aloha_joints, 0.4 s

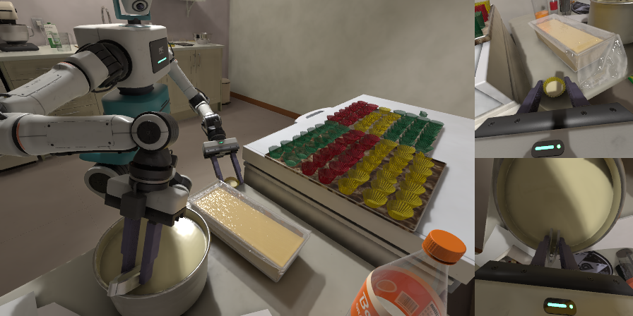R joints -53 73 56 106 -120 103 -75, 258 -646 118, -15 -35 -92, 95 -30 -4, 26. L joints 36 2 -72 89 -155 41 11, 420 -246 23, 34 -77 -55, -91 -41 0, 56. Torso joints 287. Camera 425 -901 522, 1 86 -52, 100 1 5
[0.623, 0.042, -1.265, 1.550, -2.704, 0.715, 0.199, 0.44, -0.930, 1.274, 0.983, 1.843, -2.098, 1.802, -1.310, 0.21, 0.287]

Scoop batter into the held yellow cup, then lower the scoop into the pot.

[0.623, 0.043, -1.265, 1.550, -2.704, 0.715, 0.199, 0.53, -0.931, 1.274, 0.983, 1.845, -2.100, 1.802, -1.308, 0.36, 0.287]
